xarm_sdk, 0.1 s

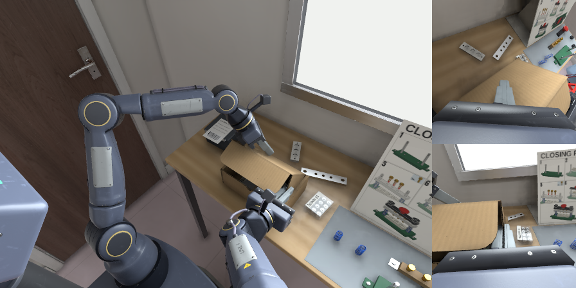R 464 -104 128, 95 1 -31, 1 -100 1, 2. L 539 10 147, 24 -53 -81, -65 -71 27, 0. Base. Camera 104 -258 745, 44 52 -74, 67 -73 -11
right.set_servo_cartesian([463.7, -104.2, 128.2, 177.4, -71.9, 3.0])
right.set_gripper_position(17)
left.set_servo_cartesian([538.9, 10.0, 147.3, 161.7, -31.0, -32.8])
left.set_gripper_position(0)
base.move(0.0, 0.0, 0.0)

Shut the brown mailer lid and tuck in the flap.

right.set_servo_cartesian([464.0, -104.1, 128.3, 177.6, -72.1, 2.8])
right.set_gripper_position(0)
left.set_servo_cartesian([535.7, 10.5, 144.5, 161.7, -30.8, -32.6])
left.set_gripper_position(2)
